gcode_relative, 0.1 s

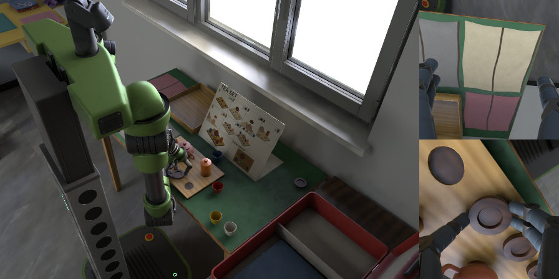R 310 34 36, -1 0 -100, -87 50 1, 50, tips 0 -33 145, 12 33 146, -12 34 147. L 267 622 224, 0 0 -100, -9 100 0, 126, tips 0 75 145, 12 -74 147, -12 -74 147. Base. Camera -243 -979 1338, 42 59 -69, 81 -58 0

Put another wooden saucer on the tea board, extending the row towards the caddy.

T1 G91 G1 X0.1 Y0.0 Z-1.4 A0.0 B0.0 C0.0 S35.1
